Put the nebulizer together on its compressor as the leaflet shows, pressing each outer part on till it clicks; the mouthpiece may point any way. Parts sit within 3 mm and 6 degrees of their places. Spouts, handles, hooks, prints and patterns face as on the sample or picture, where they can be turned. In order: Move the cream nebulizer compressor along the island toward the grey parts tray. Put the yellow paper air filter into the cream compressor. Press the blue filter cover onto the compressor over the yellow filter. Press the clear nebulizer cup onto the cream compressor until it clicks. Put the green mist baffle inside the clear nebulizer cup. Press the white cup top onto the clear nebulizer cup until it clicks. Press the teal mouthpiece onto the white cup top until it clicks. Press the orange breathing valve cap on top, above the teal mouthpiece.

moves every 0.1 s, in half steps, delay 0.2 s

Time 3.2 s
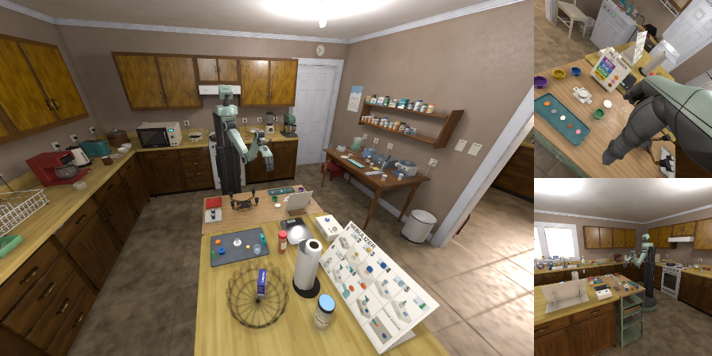C529 R504656585500600500544500410115t519487648i527625649m505626650r484626645e455669648

hold
Rm500498500
Ri497500500m500477498r500488501
Ri495500500m501448482r500451492
Ri493500499m502435455r502429465
Rm502452449r503438437
Rm502478463r503470443
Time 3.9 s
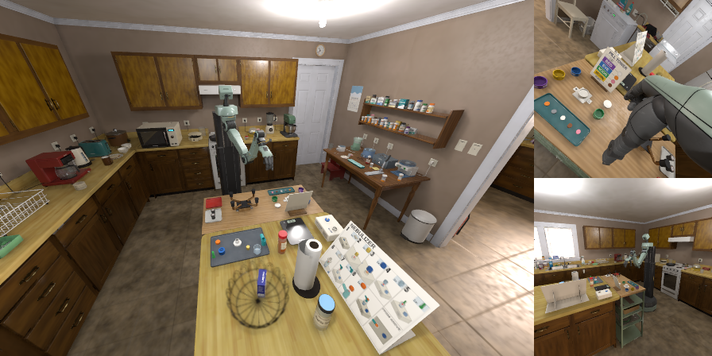C529 R504656585500600500544500410093t519487648i523624649m506574632r483578637e455669648

Rm501495485
Rm501498492r500500491
Ri499500500m500500494r500500498
R500498500498498501500t500503501i500497500
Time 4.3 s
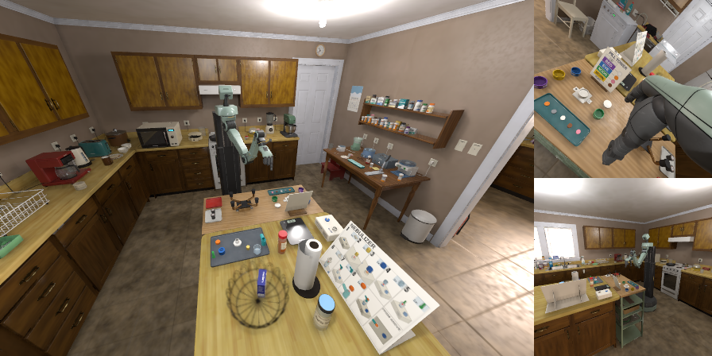C529 R504656585500600500544500410081t520487647i520621650m508553595r486548581e455669648

R501492497496496501500t500507501i500494500m500500498
R505484496492490502500t500510501i500491500
R508476493489484504500t500511501i500491500
R510468491485480505500t500511500i500490500
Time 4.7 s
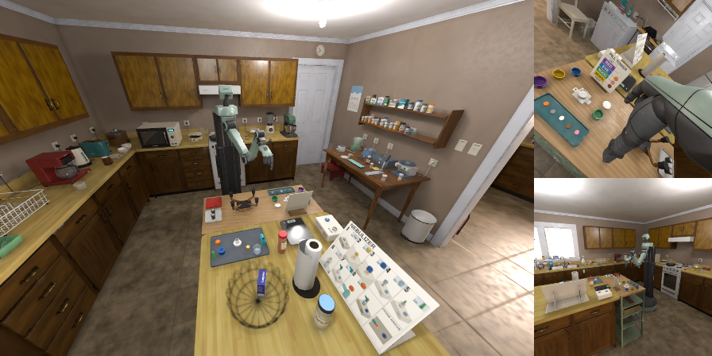C529 R504655584499600498547498412073t520492649i520615650m508553590r486548580e455669648

R511462488481478506500t500511500i500489500
R511460488479476507500t500510500i500489500
R511462488480474508500t500510500i500489500
R509464489481476508500t500510500i500489500
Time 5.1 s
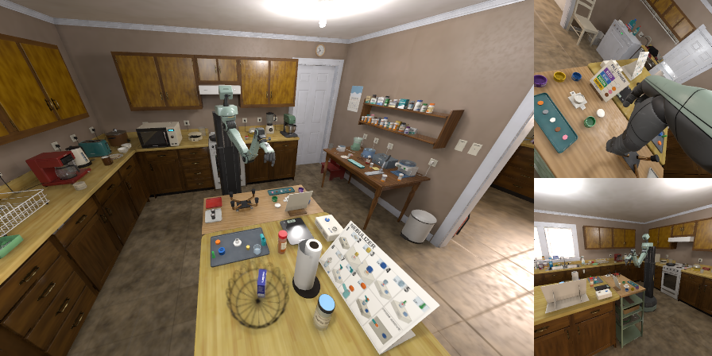C529 R507647581496599485560490421053t520506649i520602650m508553590r486548580e457666646

R510468491485480505500t500509500i500489500
R506476492489484504500t500509500i500489500
R505484494492490502500t500510500i501489500
R503492497496494499500t500510500
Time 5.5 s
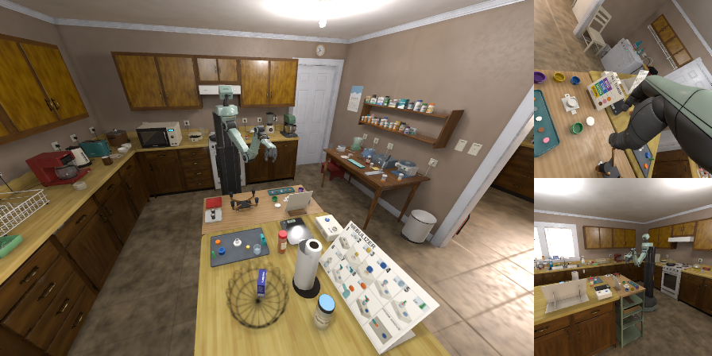C529 R509640578495596471574484434035t520517649i520589650m508552590r486548580e458663645

Rt500510500i501494500
R498500501t500511500i500496500
Rt500504499i500493499r500500499
Ri500499500r501500500
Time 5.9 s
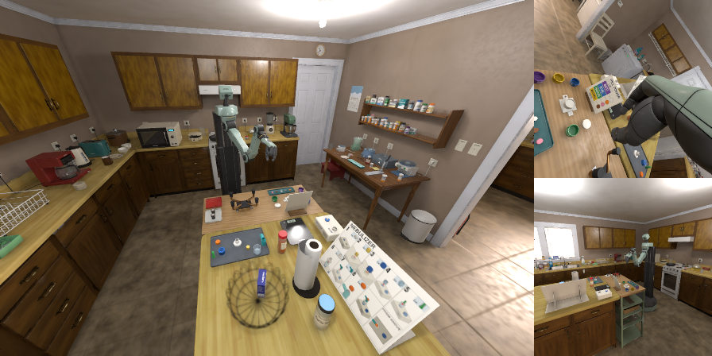C529 R509638578496595468576482438018t520528649i521579650m508552590r486548580e458662644

Rt500501500i500499500r501500500
Rt500506499i500495499r500501500 B500500501
Rt502519495i503482494m500500497r499500497 B501500505
Rt500501500i500501500m499500500r499500500 B503500511
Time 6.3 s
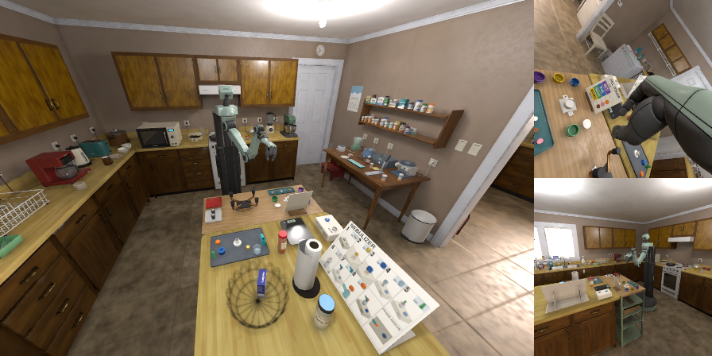C529 R509638578496595468576482438013t520532649i521576650m508552590r487548580e458662644

Rt499497501m500500501 B505500517
Rm500500502 B506500523
Ri499505501 B507500528
R503500501 B509500532
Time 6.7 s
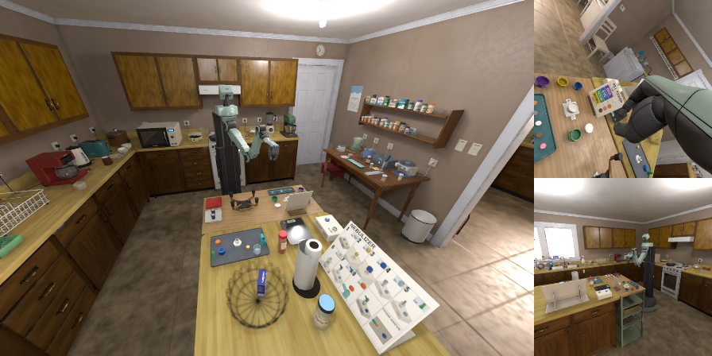C529 R517638582498595468579482442008t519536648i521575650m508553590r486548579e463662646

B510500536
B511500541
B512501546
R501500502 B513501550
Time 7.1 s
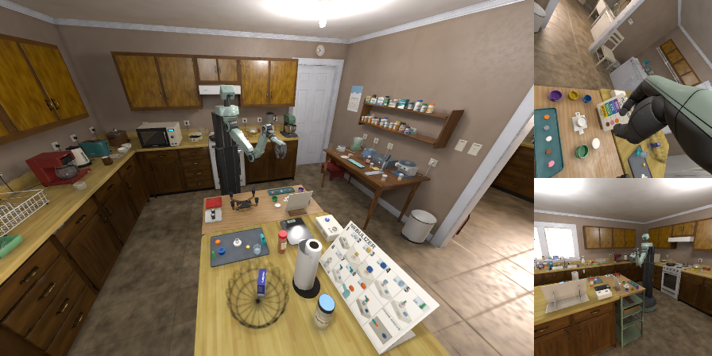C529 R532638591501595468584482449010t519535648i521576650m508553590r486548580e471662648

B514501552
R501500502 B515501555
B516501559
B517501561
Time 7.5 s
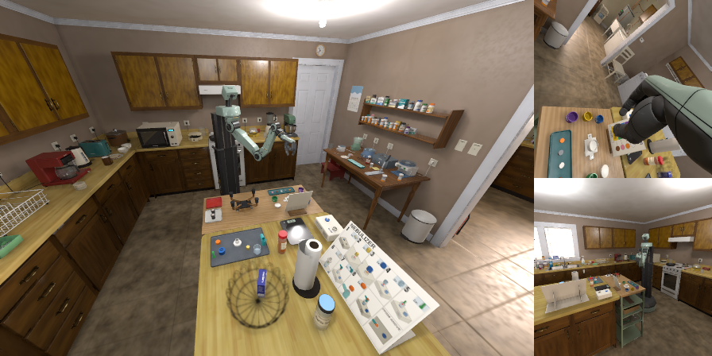C529 R555638609506595469591482463010t519535648i521576650m508553590r486548580e485662656

B517501563
B517501565
R501498502 B518501567
B518501568
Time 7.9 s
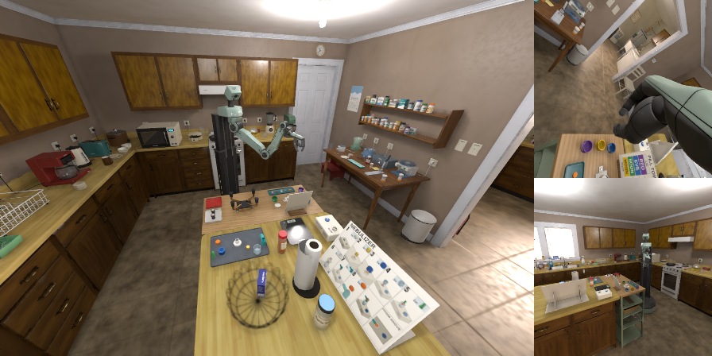C529 R579638636511595470597483482010t519535648i521576650m508553590r486548580e500662668

B518501569
B518501568
B519501568
B518501567
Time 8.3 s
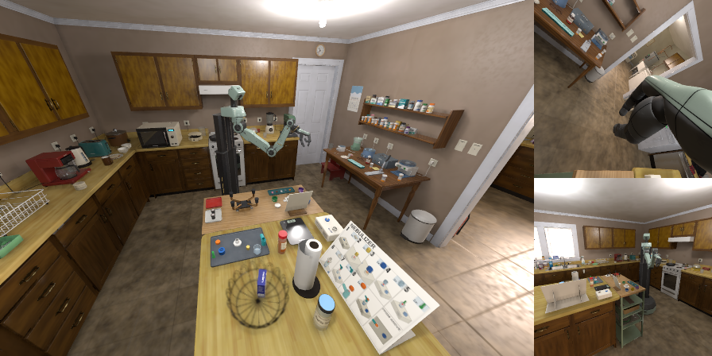C529 R598638670517595473598483503010t519535648i521576650m508553590r486548580e515662685

B518501566
B517501564
B517501563
B516501560
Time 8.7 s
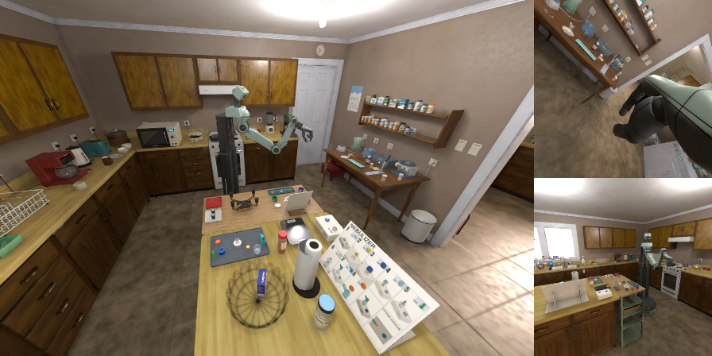C529 R610638706523595477596483523010t519535648i521576650m508553590r486548580e525662703

B515501557
B514501554
B514501550
R499500498 B513501546
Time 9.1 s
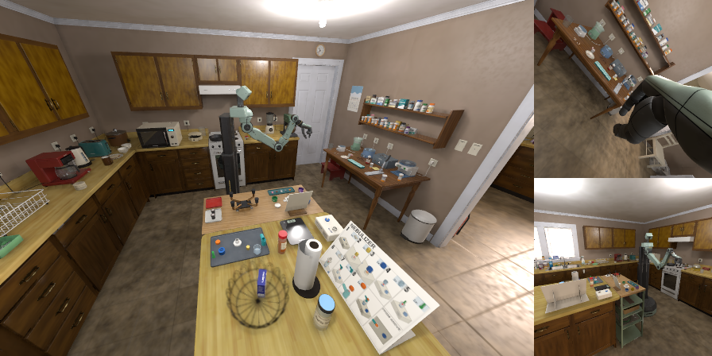C529 R614638740526595482590483540010t519535648i521576650m508553590r486548580e531662722

B511501542
R499500498 B510501537
B509501533
B508501528
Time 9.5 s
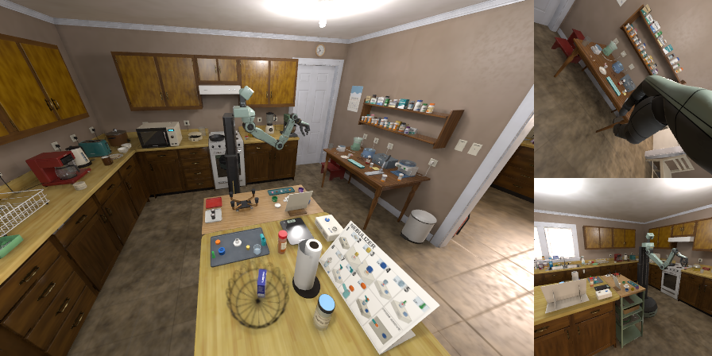C529 R612638769529595486583483554010t519535648i521576650m508553590r486548580e533662740

B506501523
R501500497 B505501518
R501500496 B503501513
B502501507
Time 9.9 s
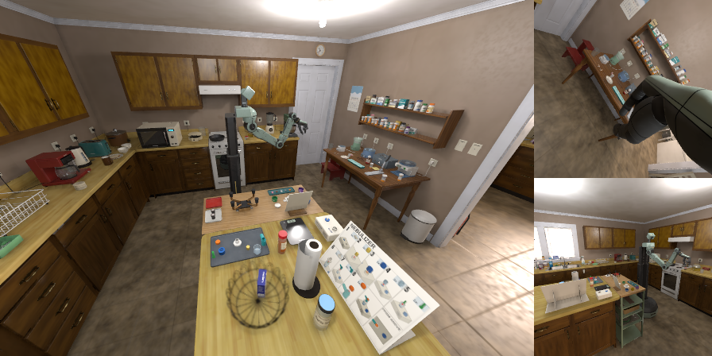C529 R610638781530595488579483559010t519535648i521576650m508553590r486548580e533662746

R499498498
B505501501
B511501500
B518501499
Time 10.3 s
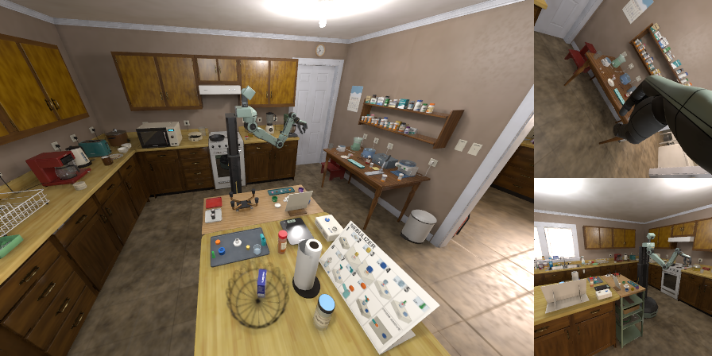C529 R609638784530595489578482561010t519535648i521576650m508553590r486548580e533662749

B525500497
B531500495
B537500495
B542500496
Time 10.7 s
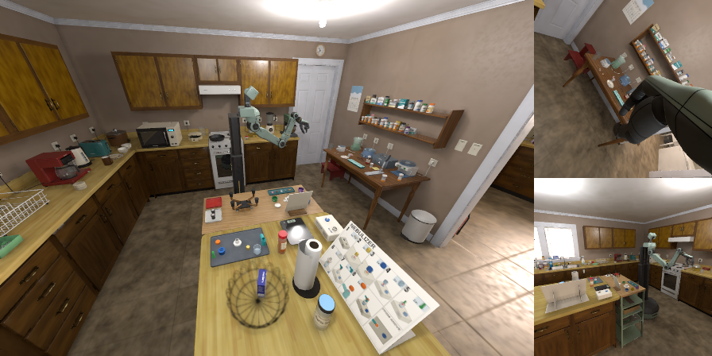C529 R617638788530595489577482561010t519535648i521576650m508553590r486548580e540662752

B547500496
B551500497
B555500497
B558499497
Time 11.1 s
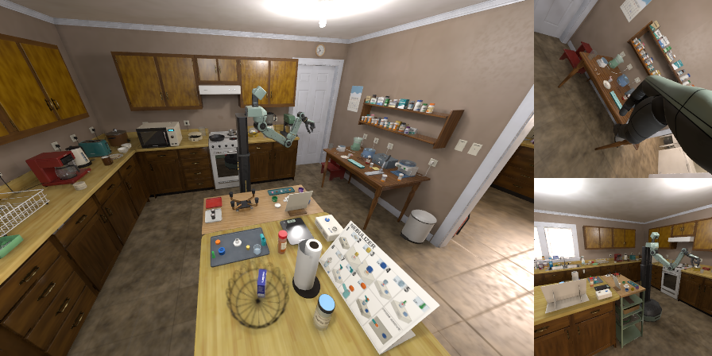C529 R637638792530595489577482561010t519535648i521576650m508553590r486548580e558662756

B560499497
B562499499
B563499500
B562499500
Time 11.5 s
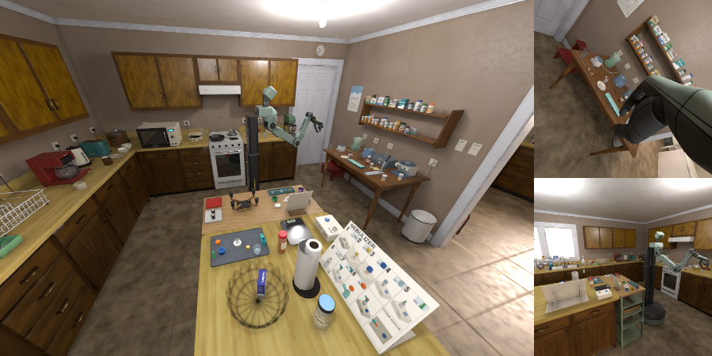C529 R663638798530595489577482561010t519535648i521576650m508553590r486548580e583662762

B561499500
B560499501
B558500502
B555500502
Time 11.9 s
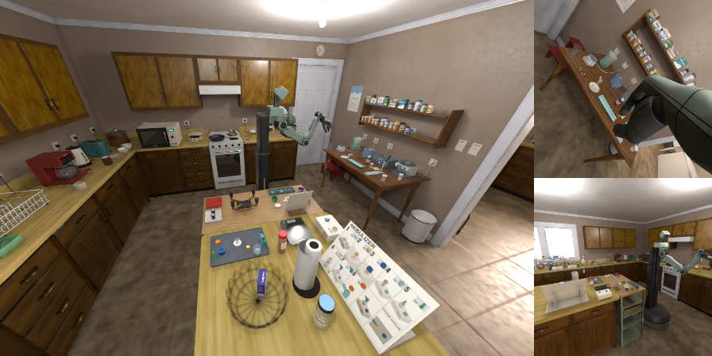C529 R690638804530595489578483561010t519535648i521576650m508553590r486548580e611662768

B551500501
B547500500
B541500500
B536500500
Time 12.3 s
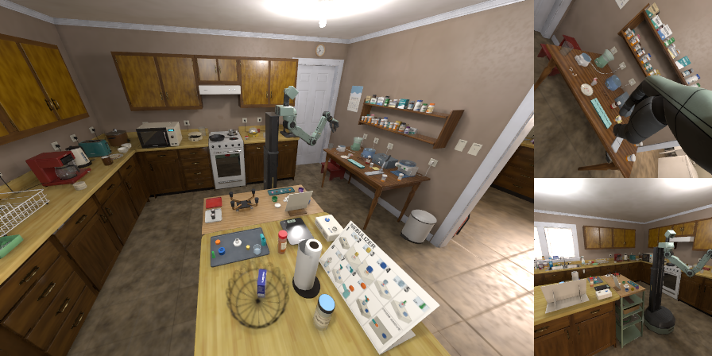C529 R713638811530595489577483561010t519535648i521576650m508553590r486548580e635662774

B531500500
B524500500
B517500500
B511500501
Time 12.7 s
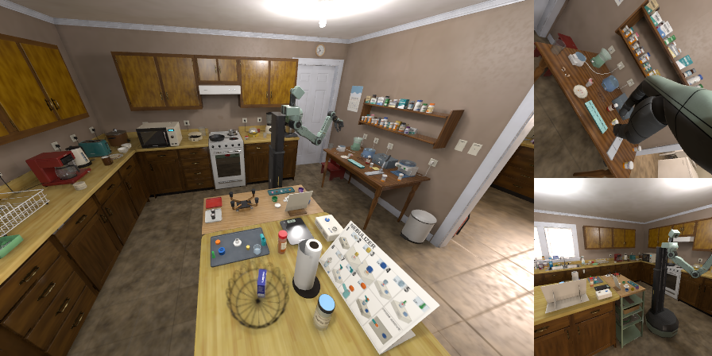C529 R730638814530595489577483561010t519535648i521576650m508553590r486548580e653662779

hold
B502500498
B505500494
B510500488
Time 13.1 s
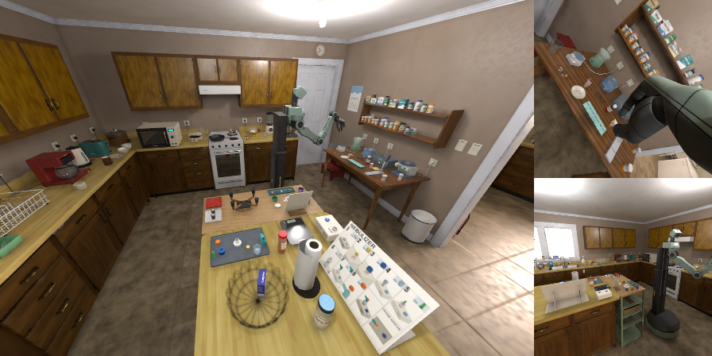C529 R732638815530595489577483561010t519535648i521576650m508553590r486548580e656662779

B514499483
B518499478
R503502497 B522499475
B525499471
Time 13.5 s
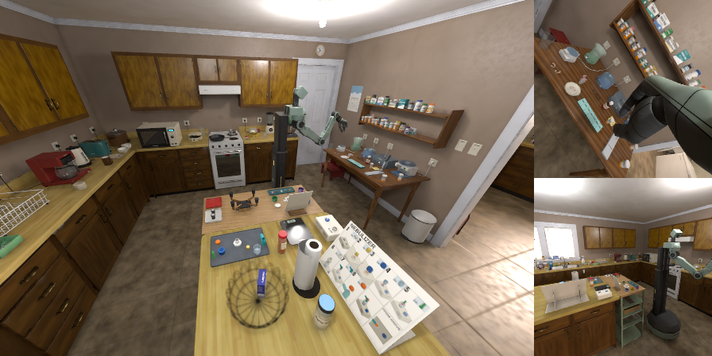C529 R740638809530595488580482557010t519535648i521576650m508553590r486548580e661662777

B528499466
B532499461
B536498457
R503500497 B539498454
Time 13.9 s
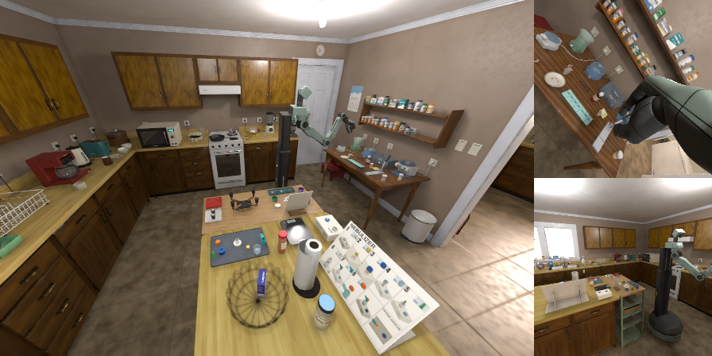C529 R758638793528595485585482549010t519535648i521576650m508553590r486548580e675662770

B541498452
B544498448
B546497444
B549497441
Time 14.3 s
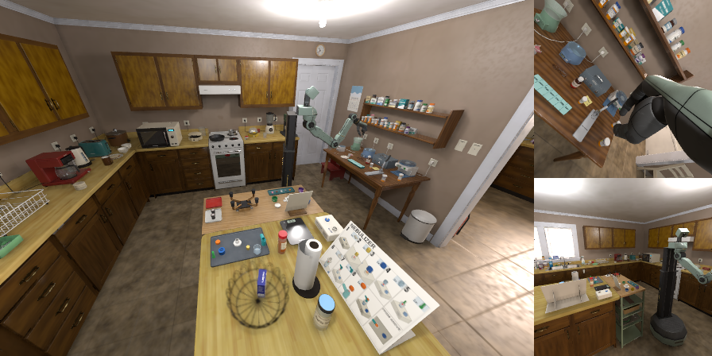C529 R782638766526595481592482536010t519535648i521576650m508553590r486548580e696662756

B551497441
R501502497 B552497439
B553496435
B555496434
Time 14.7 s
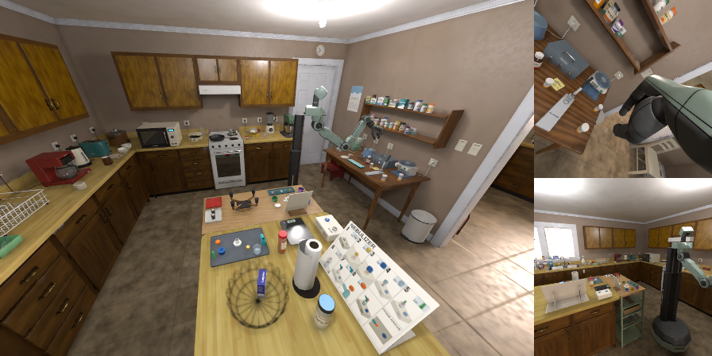C529 R808638722521595476597483516010t519535648i521576650m508553590r486548580e724662728

B556496435
B557496434
R499500498 B557496432
B557496432
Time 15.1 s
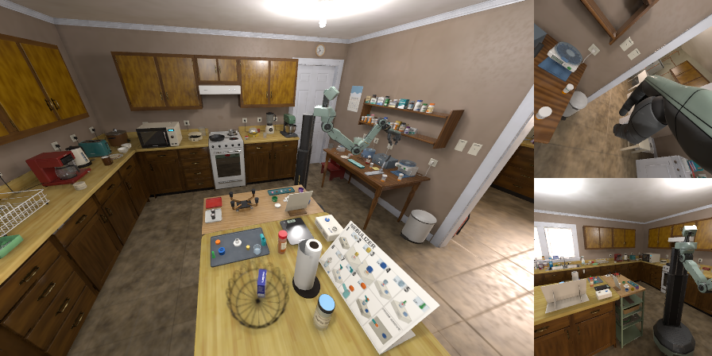C529 R823638680516595472598483498010t519535648i521576650m508553590r486548580e739662705

B556496432
B556496433
B555496435
B554496436
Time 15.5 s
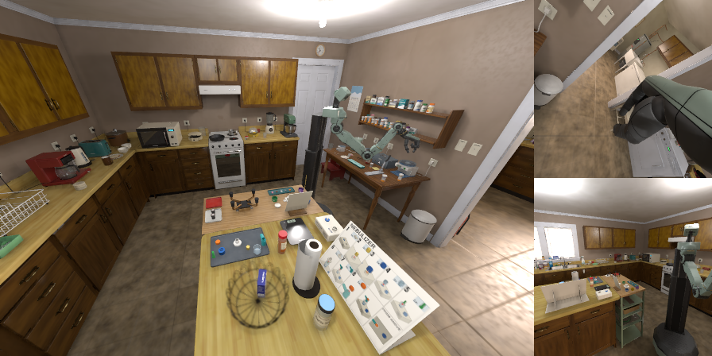C529 R830638628510595470596483476010t519535648i521576650m508553590r486548580e754662671

B553496437
B551496440
B549496443
B547497446
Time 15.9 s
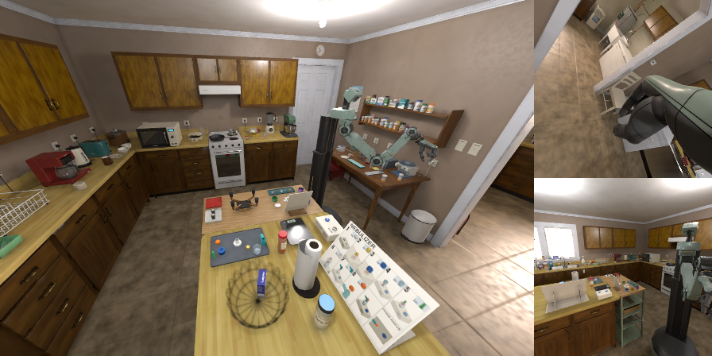C529 R825638573502595468588483455010t519535648i521576650m508553590r486548580e761662628

B545497450
B543497452
B540498456
B536498461
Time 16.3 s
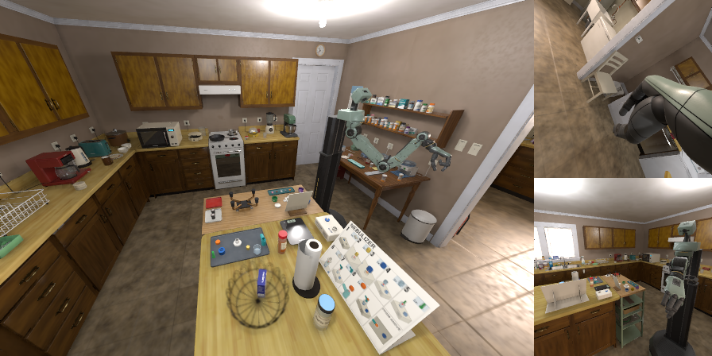C529 R814638538498595468580483442010t519535648i521576650m508553590r486548580e760662605

B533498463
R499498504 B530498467
B527499474
B523499479
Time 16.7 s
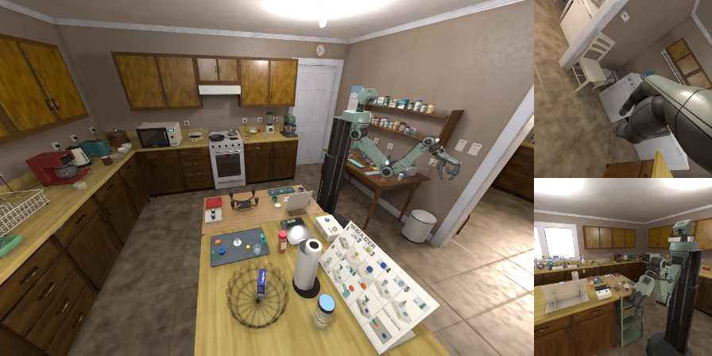C529 R800638508493595469571483431010t519535648i521576650m508553590r486548580e756662581

R503498501 B519499482
B515499485
R501498504 B512499489
B508500492
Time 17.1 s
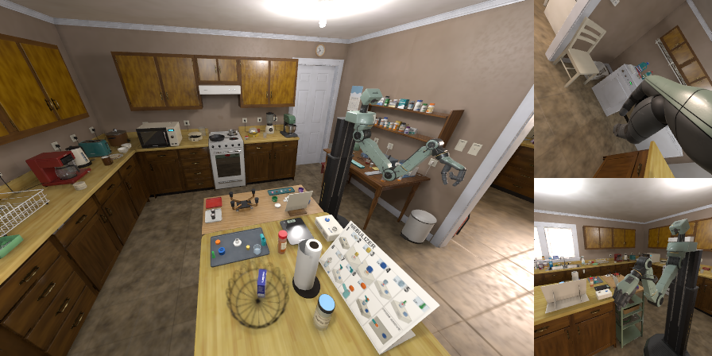C529 R792638491491595470565483426010t519535648i521576650m508553590r486548580e752662566

hold
hold
hold
hold
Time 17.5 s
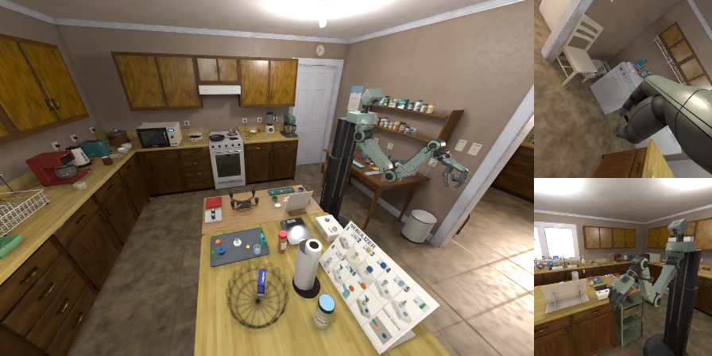C529 R790638487490595470564483425010t519535648i521576650m508553590r486548580e751662562

hold
hold
R500500500
hold
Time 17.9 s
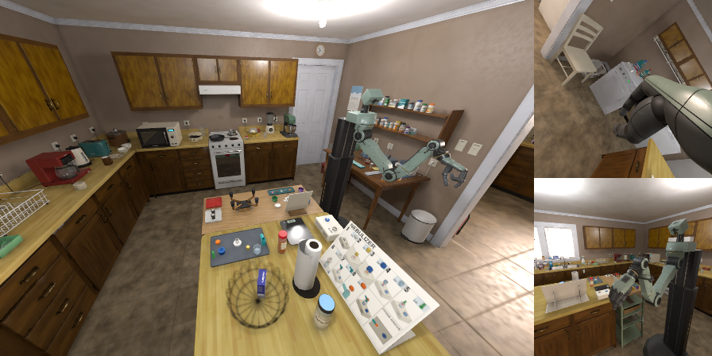C529 R789638487490595470564482425010t519535648i521576650m508553590r486548580e751662562

hold
hold
hold
B503500500
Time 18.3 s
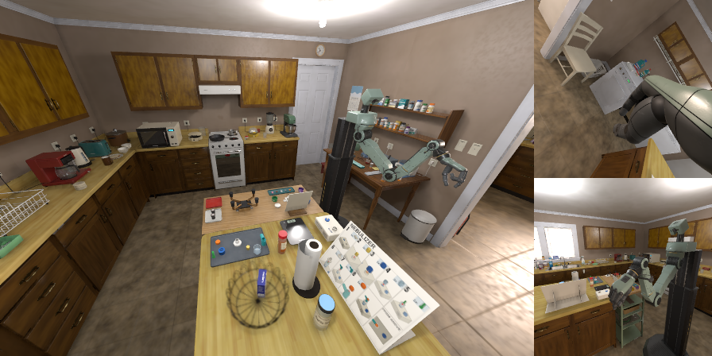C529 R789638487490595470564482425010t519535648i521576650m508553590r486548580e751662562

B510500500
B520500501
B530500504
B538501506
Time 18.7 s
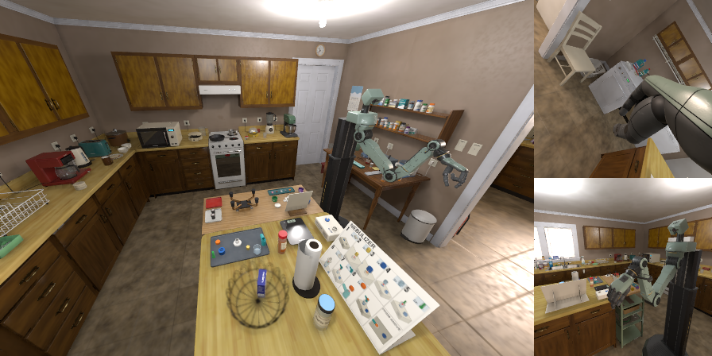C529 R789637483490595469563482424010t519535648i521576650m508553590r486548580e751662557

B545501506
B551501504
B555501503
B558501503
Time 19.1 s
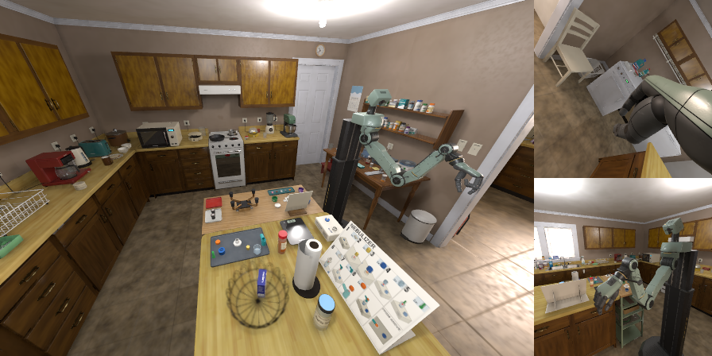C529 R795638467490595469564482425010t519535648i521576650m508553590r486548580e755662544

B559501502
B557501501
B553501500
B549501499
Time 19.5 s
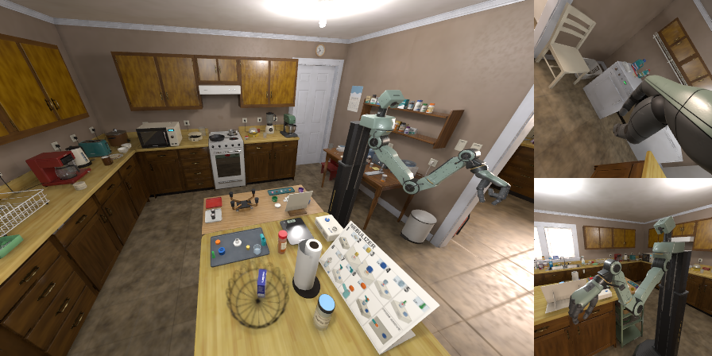C529 R804639439490595470564483425010t519535648i521576650m508553590r486548580e765662514

B543501499
B535500499
B526500498
B517500499
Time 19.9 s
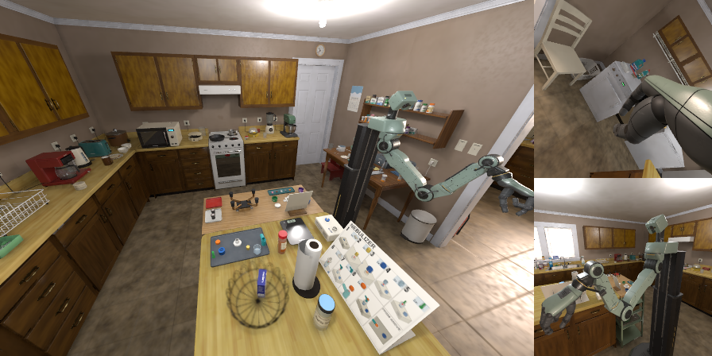C529 R810639422490595470564483426010t519535648i521576650m508553590r486548580e770662499

hold
B502500498
B501500493
B503500488
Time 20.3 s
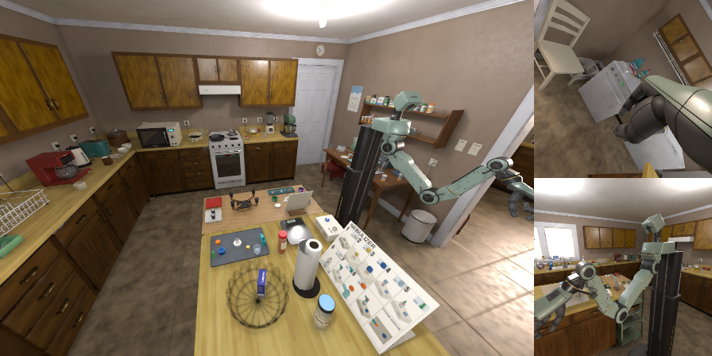C529 R811639416490595470564483425010t519535648i521576650m508553590r486548580e772662491

B504500483
B506500479
R497500499 B507500474
B508500470
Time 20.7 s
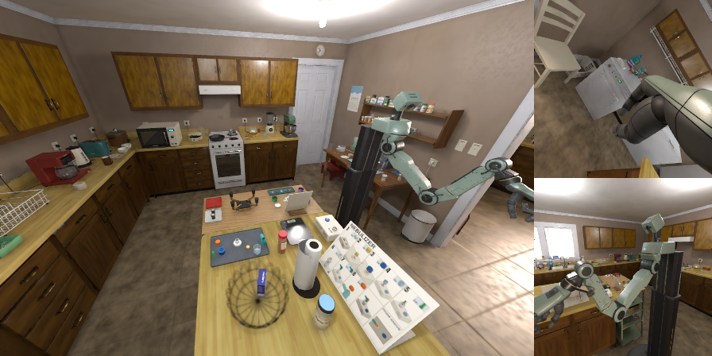C529 R804638412489595470561482423010t519535648i521576650m508553590r486548580e769662488

B509500466
B510500462
B511500457
R497500499 B512500454
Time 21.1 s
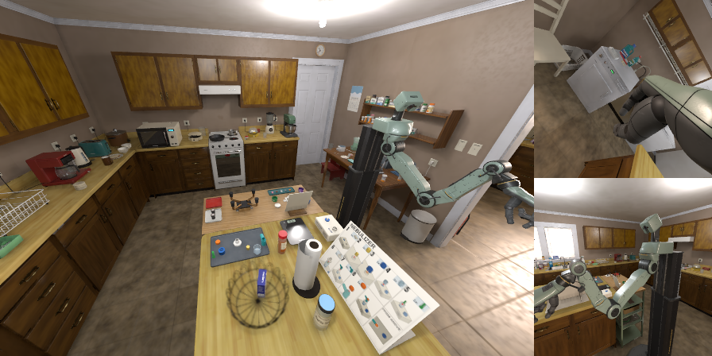C529 R785638400486595471552482416010t519535648i521576650m508553590r486548580e758662479

B513500450
B514500447
B515500444
B516499441
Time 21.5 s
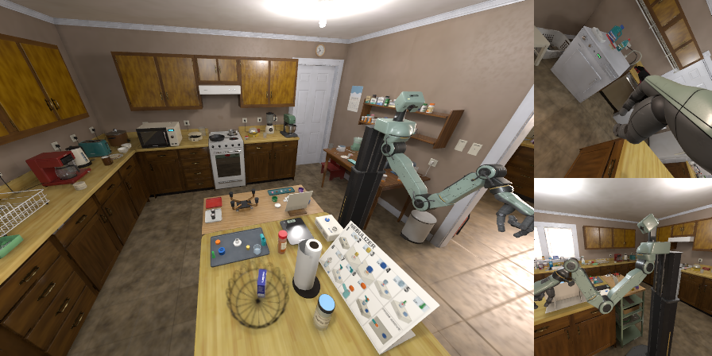C529 R758638387482595474539482409010t519535648i521576650m508553590r486548580e743662469

B517499438
B517499436
R498500501 B517499435
B518499434
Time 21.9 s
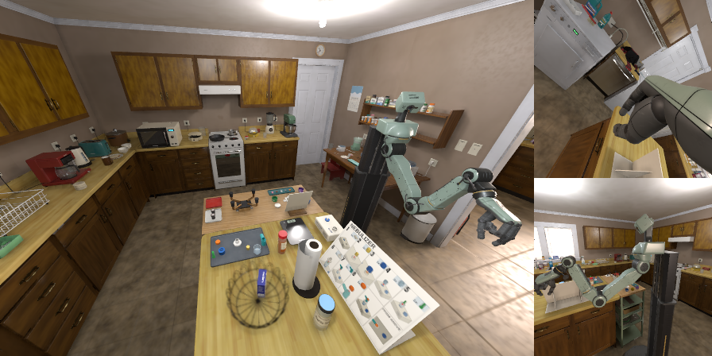C529 R726638378478595477523483404010t519535648i521576650m508553590r486548580e728662462

B518499432
B518499431
R498500501 B519499430
B519499430
